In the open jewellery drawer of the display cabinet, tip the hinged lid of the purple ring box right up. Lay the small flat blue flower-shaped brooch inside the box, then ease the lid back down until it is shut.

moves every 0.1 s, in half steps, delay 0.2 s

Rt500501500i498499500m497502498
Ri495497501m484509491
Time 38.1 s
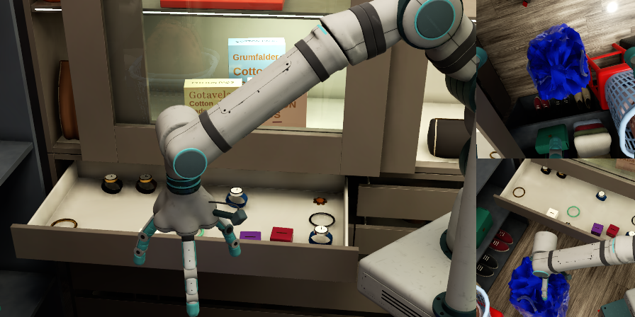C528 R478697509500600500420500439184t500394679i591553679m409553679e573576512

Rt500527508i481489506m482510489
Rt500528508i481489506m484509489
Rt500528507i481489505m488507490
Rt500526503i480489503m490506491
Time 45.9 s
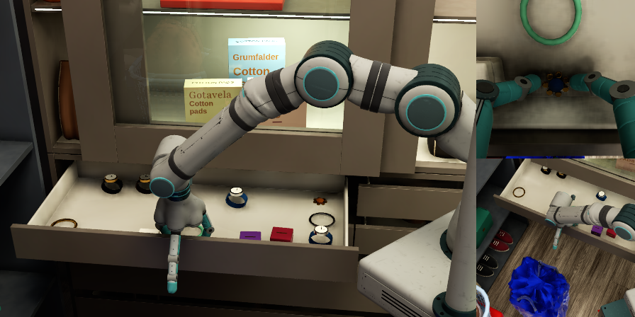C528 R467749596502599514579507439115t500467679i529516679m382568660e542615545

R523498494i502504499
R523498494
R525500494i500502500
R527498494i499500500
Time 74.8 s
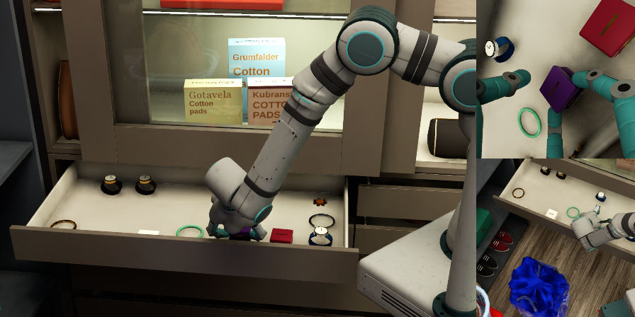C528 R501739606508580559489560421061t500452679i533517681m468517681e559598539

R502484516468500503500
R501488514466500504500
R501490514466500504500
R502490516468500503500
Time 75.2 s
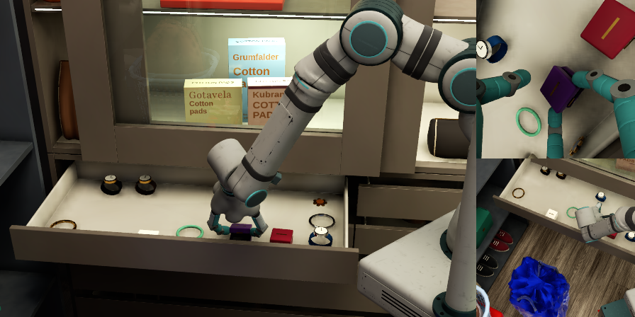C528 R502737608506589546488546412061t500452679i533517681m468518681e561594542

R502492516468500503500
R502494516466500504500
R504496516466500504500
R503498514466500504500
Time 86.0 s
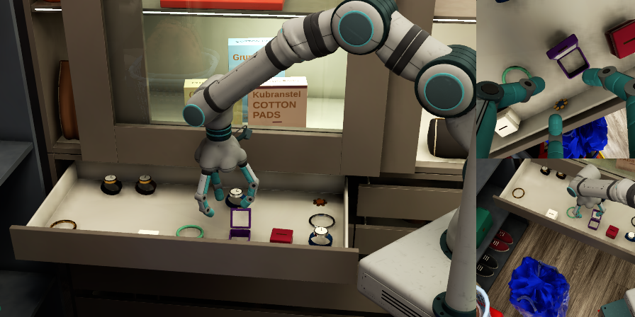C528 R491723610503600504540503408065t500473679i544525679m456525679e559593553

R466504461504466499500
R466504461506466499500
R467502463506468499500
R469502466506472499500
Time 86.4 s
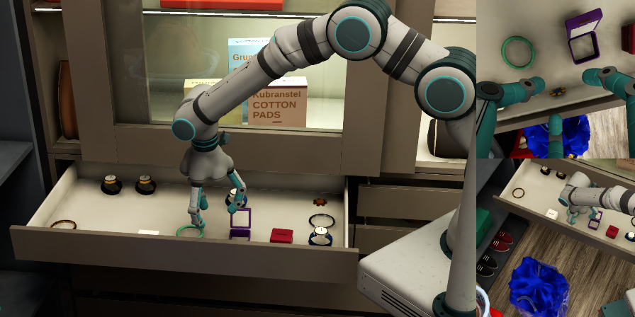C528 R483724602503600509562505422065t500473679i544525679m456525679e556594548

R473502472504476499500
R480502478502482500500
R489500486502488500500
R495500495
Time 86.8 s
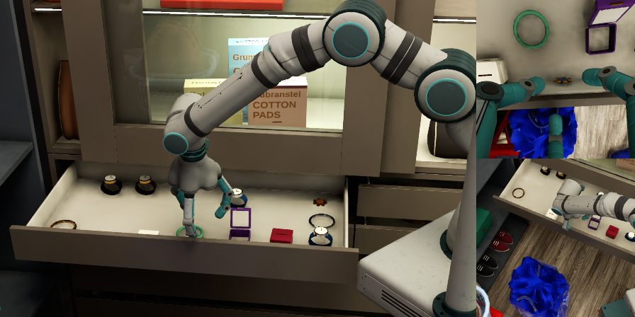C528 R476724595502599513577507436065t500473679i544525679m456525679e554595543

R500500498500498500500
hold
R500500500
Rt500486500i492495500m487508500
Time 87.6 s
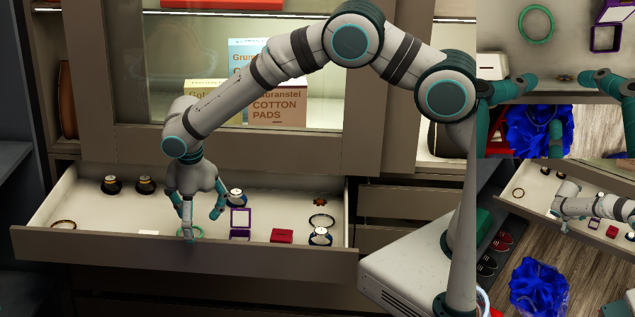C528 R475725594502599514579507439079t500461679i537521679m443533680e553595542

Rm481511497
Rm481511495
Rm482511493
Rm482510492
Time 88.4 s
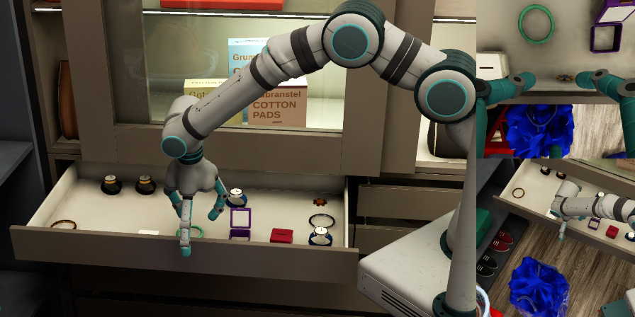C528 R475725594502599514579507439113t500459679i536521679m399559669e553595542

Rm494503497
R498506499m494503497
R496516499m494503496
R494530499m494503496
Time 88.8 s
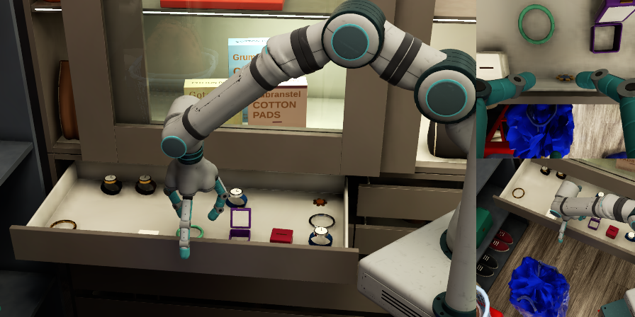C528 R475725594502599514579507439120t500459679i536521679m390564665e553595542

R489542498m495503496
R487550497m496502497
R487554497
R488548495
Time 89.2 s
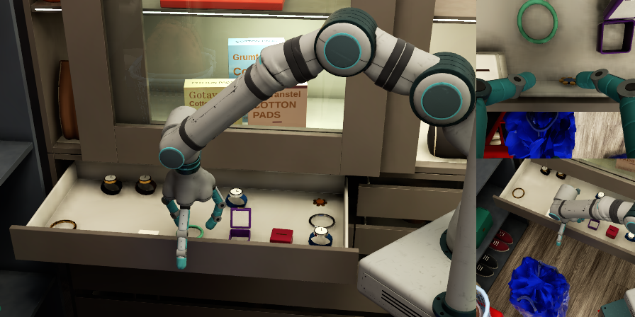C528 R474731594502599514579507439124t500459679i536521679m384567661e550600543

R492540492
R493526489
R497518488
R497508488
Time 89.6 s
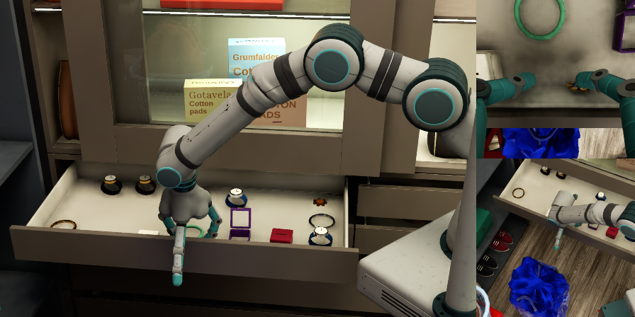C528 R471742592502599514579507439126t500459679i536521679m382568659e546607543

R500504490
R500500492
R501500494i498501499
Ri497502499
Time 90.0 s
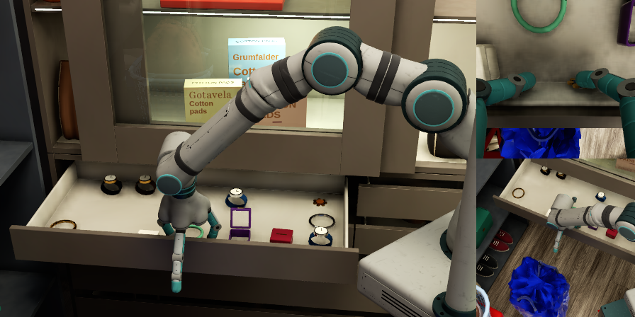C528 R471744590502599514579507439126t500459679i537520679m382568659e545608542

Ri499500500
hold
Ri501499500
hold
R504498501
R509498502
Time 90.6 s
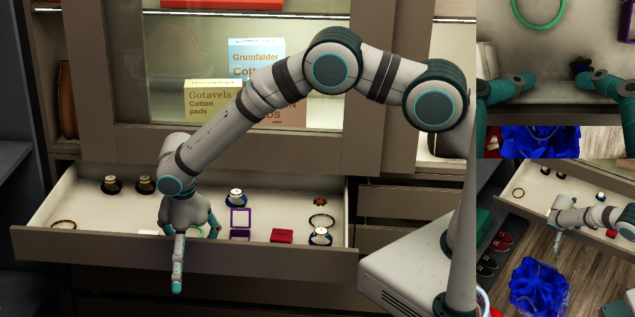C528 R471744589502599514579507439125t500459679i535520679m382568659e545608542

R516498500
R525500500
R529502499
R529504499
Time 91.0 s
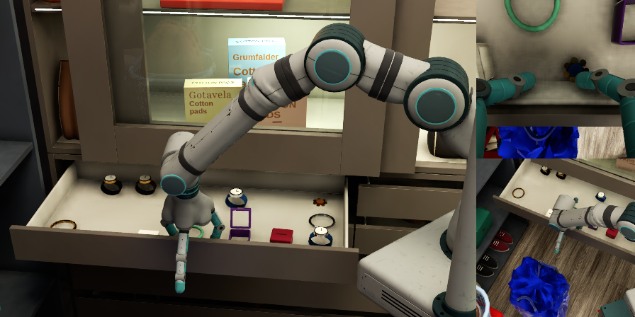C528 R473744589502599514579507439126t500459679i535520679m382568659e546606542

R524510498
R516514498
R510516500
R504514501
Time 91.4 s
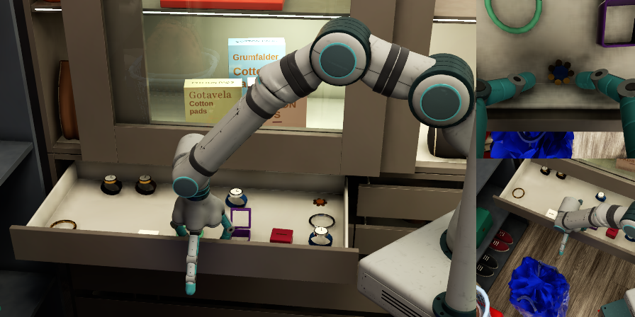C528 R479746589501599514579507439126t500459679i535520679m382568659e548603542

R500512500
R500508500
hold
hold
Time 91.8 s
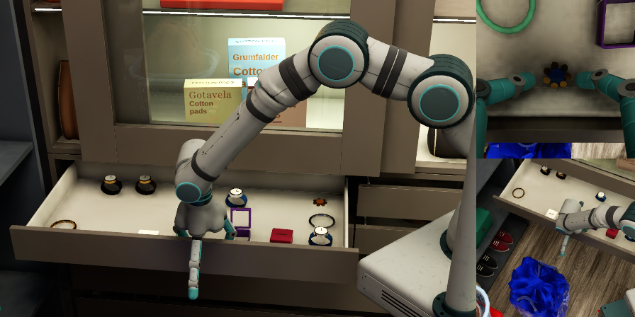C528 R480749589502599514579507439126t500459679i535520679m382568659e548605542

hold
Rt500513501i492496502
hold
Rt500514500i491495501
Rt500507499i490494498
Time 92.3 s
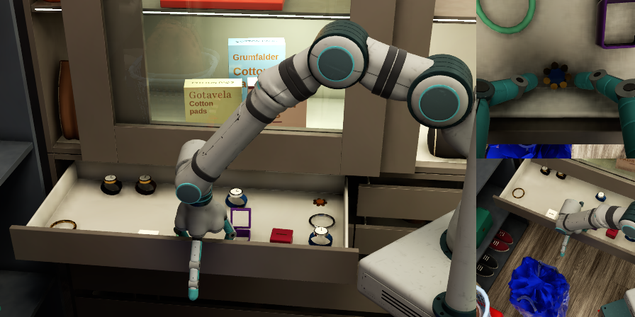C528 R480749589502599514579507439119t500466680i532519680m382568659e547605542

Ri488493497
Ri493496498
Rt500502499i494496498
Rt500503499
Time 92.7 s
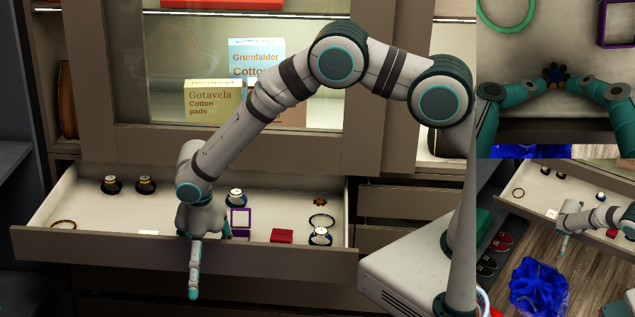C528 R480749589502599514579507439104t500475679i521512679m382568659e547605542

Rt500504498
Rt500504498i496497498
Rt500504499i497498498
Ri498498498
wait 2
R500502502
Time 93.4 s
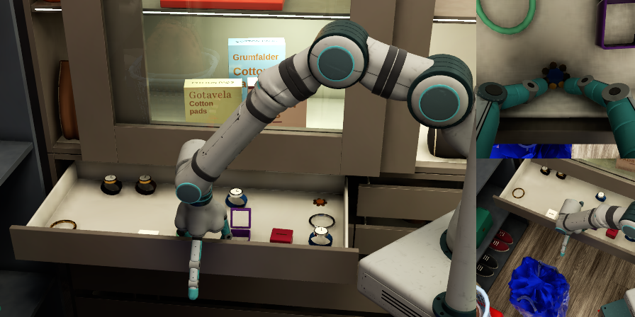C528 R480749589502599514579507439102t500477679i520512679m382568659e547605542

R502502508
R503502514
R503502520
R503502522
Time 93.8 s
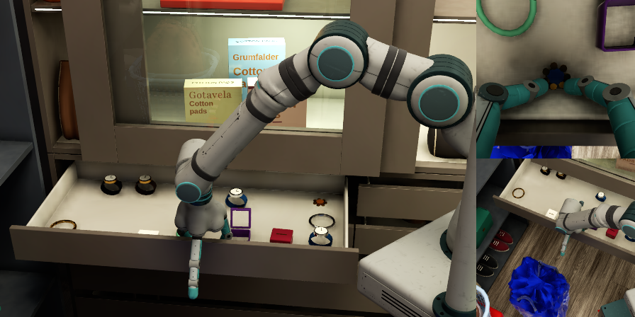C528 R480749590502599514579507439101t500478678i519512678m382568659e547605543

R503502522
R504502524
R503502522
R502502518
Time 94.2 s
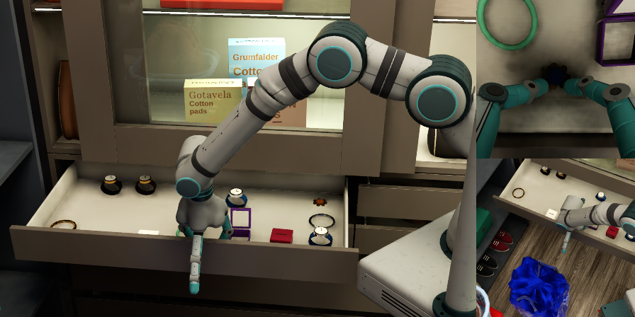C528 R480749595502599514579507439101t500478678i519512678m382568659e547606545

R501502514
R500502510
hold
hold
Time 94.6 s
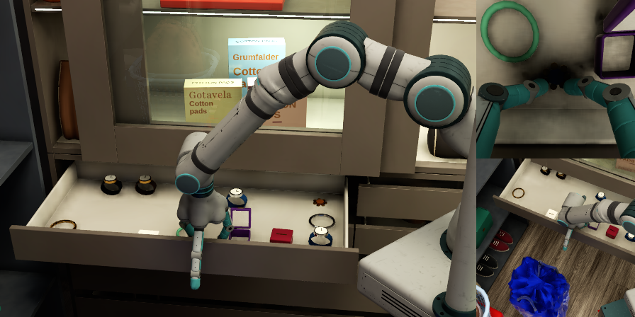C528 R480749598502599514579507439101t500478678i519512678m382568659e548607547

hold
R502500501
R502494501
R500480502t500497501i502500502
R500464502t500494501i504502503
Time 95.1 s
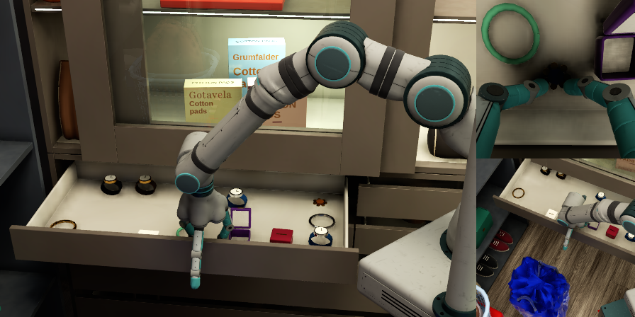C528 R481748599502599514579507439100t500478678i519512678m382568659e548607547

R500444500t500496501i502501502
R500434500500504500500t500499500i500501500
R498434500498510500500t500502500i499500499
R500446502498516500500
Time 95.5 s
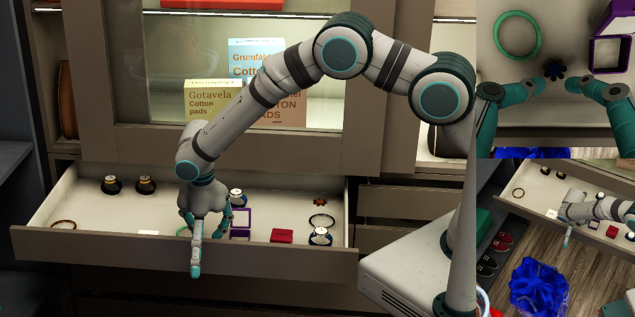C528 R480739599501599514579508439105t500474679i522512680m382568659e550602546

R499462506496524501500
R500480508496530501500
R500488508496534501500
R502492508497536503500
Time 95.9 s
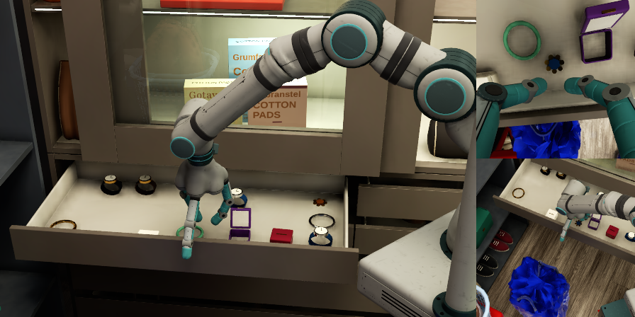C528 R481729599502599512571507430103t500476679i521512679m382568659e554597546

R500492508497536503500
R502492508495536503500
R502492508495536503500
R500490510497536503500
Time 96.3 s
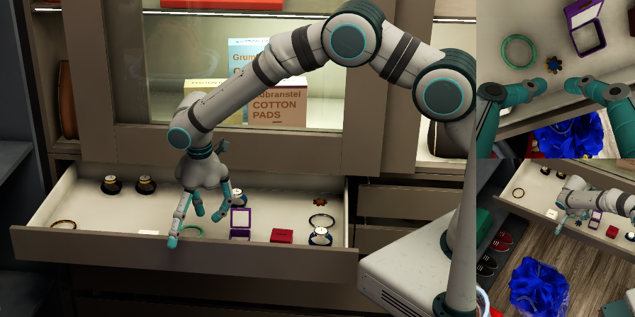C528 R481727601503600508547506412103t500476679i521512679m382568659e554597547

R500490508497534503500
R500490508497534503500
R502492508495536503500
R502492508495536503500
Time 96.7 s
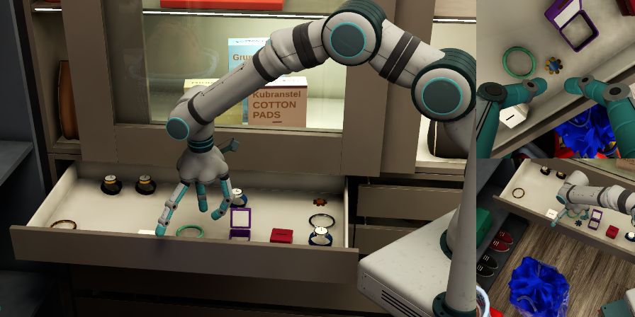C528 R481725603502600504521504402103t500476679i521512679m382568659e554597549

R502492508497532503500
R499492506498528500500
R499494504498520500500
R500498502498512500500
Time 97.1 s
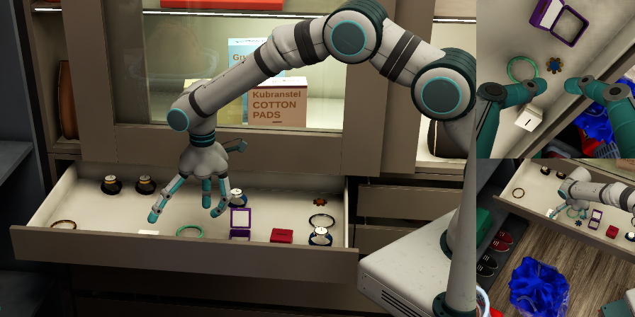C528 R481723604500600501495501400103t500476679i521512679m382568659e555597551

R502500501498506500500
hold
hold
hold
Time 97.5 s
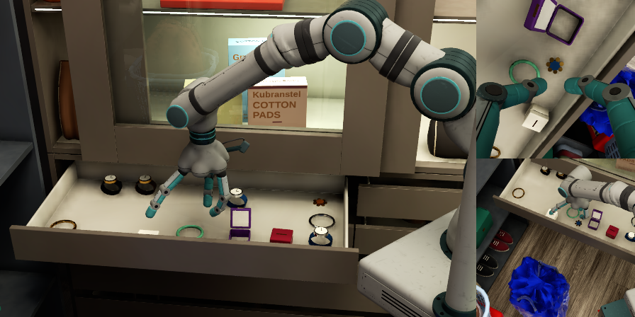C528 R481723605500600500487500401103t500476679i521512679m382568659e555597552

Rt500496501i504502501m501500501
R500498500t500476507i521512507m507496507
Rt500451508i539523507m517491514
Rt500440502i551529502m521488515
R500500500t500451495i549528494m520489513
Rt500469493i534519492
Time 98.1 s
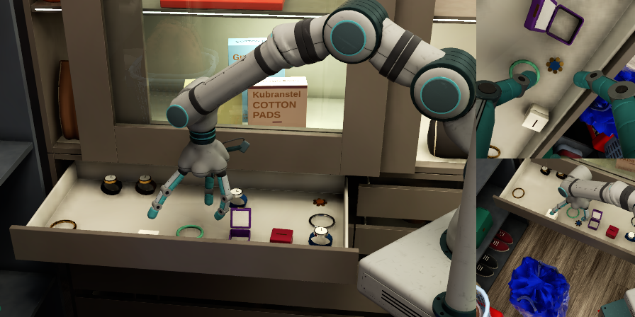C528 R481723605500600500487500401131t500450687i541524686m388564666e555597552

Rt500483494
Rt500492497
Rt500496498
Rt500504500i496498500m503498500
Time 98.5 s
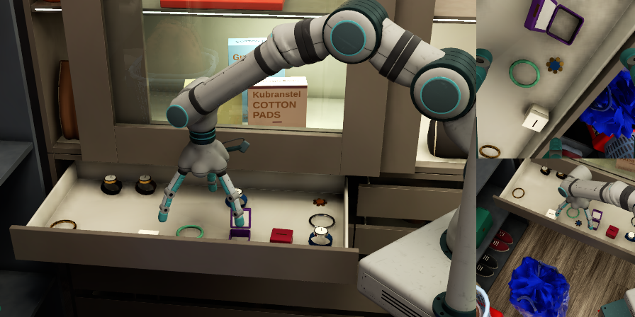C528 R481723605500600500487500401184t500398681i589552680m408554679e555597552

Rt500525507i481489506m519489506
Rt500525507i481489506m519489506
Rt500521505i481489505m519489505
Rt500511501i483490502m517490502
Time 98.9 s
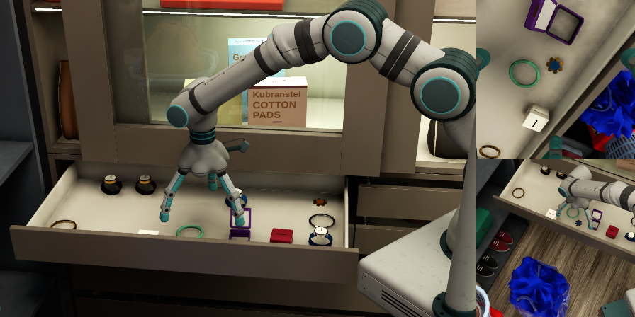C528 R481723605500600500487500401176t500403681i585549681m414550681e555597552

Rt500507500i486492501m514492501
Rt500507500i489494500m511493500
Rt500508499i492495499m509495499
Rt500509498i494496498m507496498
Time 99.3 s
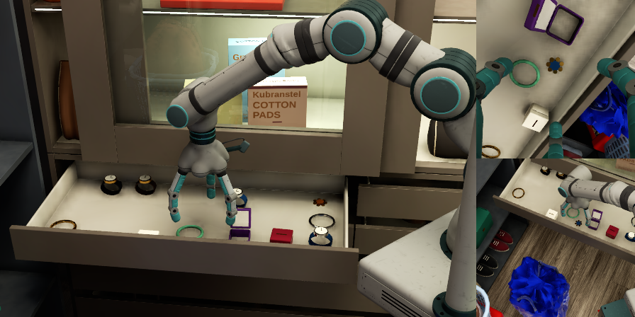C528 R481723605500600500487500401125t500426686i562535686m438536686e555597552

Rt500510497i494497498m506496498
Rt500511497i494497498m506496498
Rt500512496i494497498m506496498
Rt500511496i494497497m506497497
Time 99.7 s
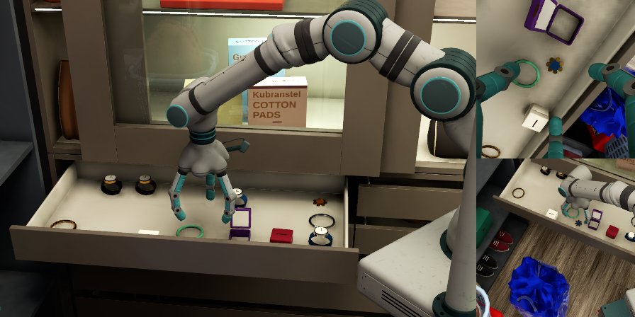C528 R481723605500600500487500401102t500437684i552530684m448530684e555597552

R500504500t500517486i481489478m519489478
R500512500t500516483m517491480
R500522502t500510487i491494486m509495486
R500534502t500504493i498499495m502499495
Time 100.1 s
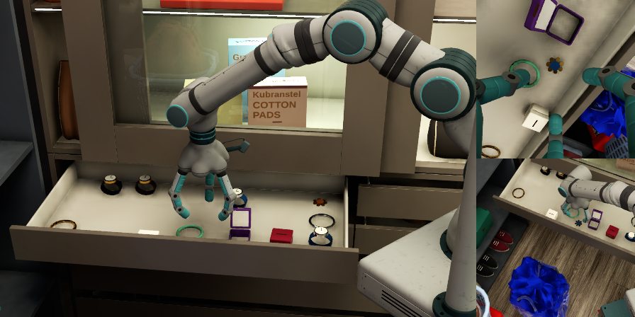C528 R481723605500600500487500401071t500455677i539523676m460523676e555597552

R500544502
R500546502
R500546502t500501500
R500544500t500501503i495497497m505497497
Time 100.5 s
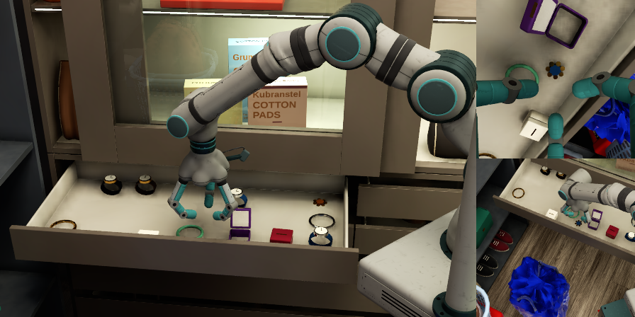C528 R481730605500600499487499401048t500466662i529517661m471517661e553601553

R500540500t500499502i500500501m500500501
R500534500t500500499i499500500m501500500
R500528500t500500496i503501501m498501501
R500518500
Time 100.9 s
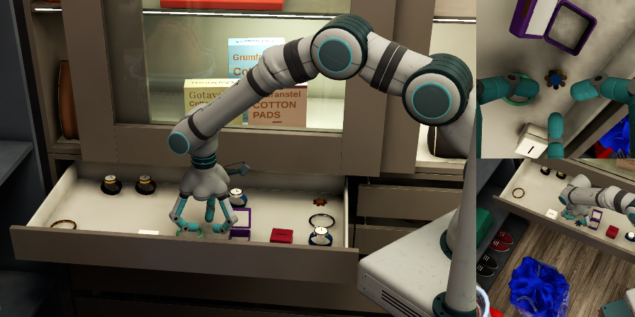C528 R481740605500600499487499401044t500466664i527515659m473516660e550606554

R500508500t500500499
hold
hold
R500500500
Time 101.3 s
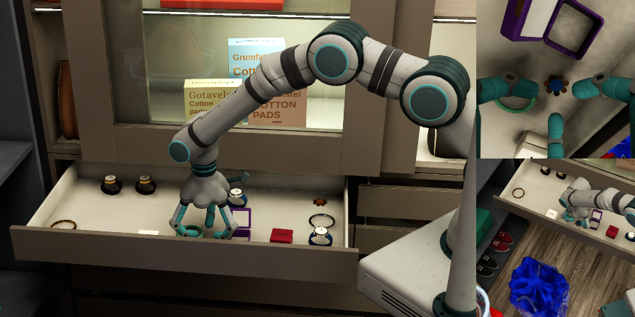C528 R481744606500600500487500401047t500466661i529516660m471517661e549609555

hold
R500502500
R500506500
R500514500
R500520500
R500524498
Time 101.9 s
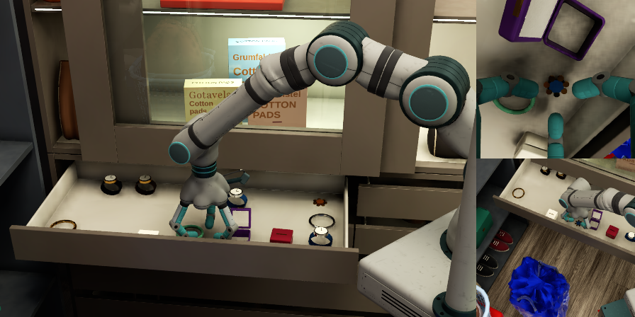C528 R481745605500600500487500401047t500466661i529516660m471517661e549609555

R500524500
R500522500
R500518500
R500512500
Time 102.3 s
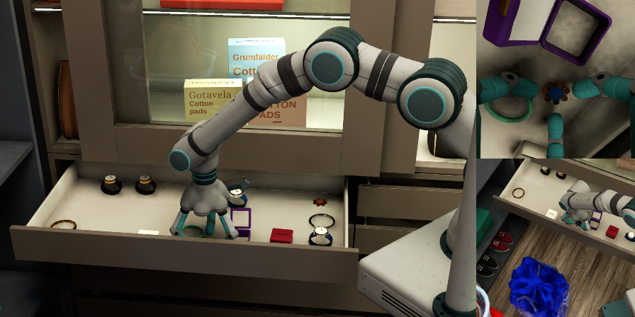C528 R481750605500600499487499401047t500466661i529516660m471517661e547613555

R500506500
R500502500
hold
hold
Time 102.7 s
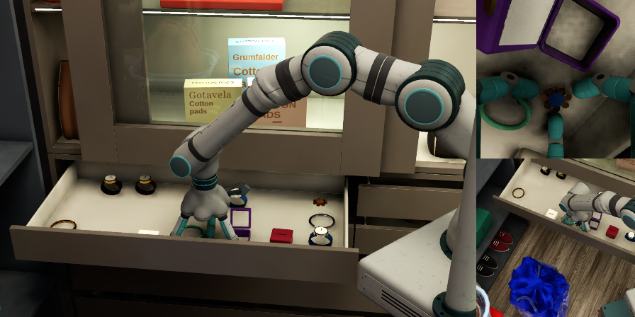C528 R481753605500600500487500401047t500466661i529516660m471517661e547614556

Rt500505500i495498500m504498500
R500500500
Rm504498500
Rt500503500i496498500m504497500
Rt500506500i496498500m504497500
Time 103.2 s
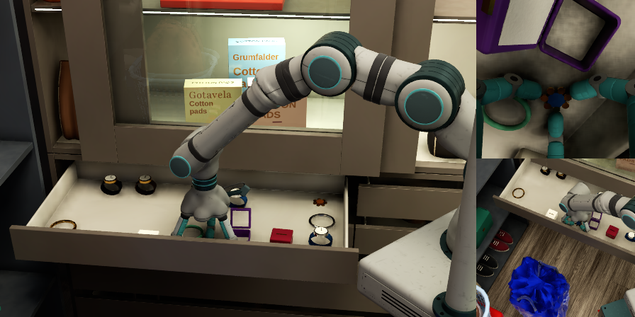C528 R481754605500600500487500401039t500470661i526515661m474515661e547615556

Ri496498500m504498500
Rt500500499i500499500m501500500
Rt500501498i498498498m503498498
Ri496497497m504497497
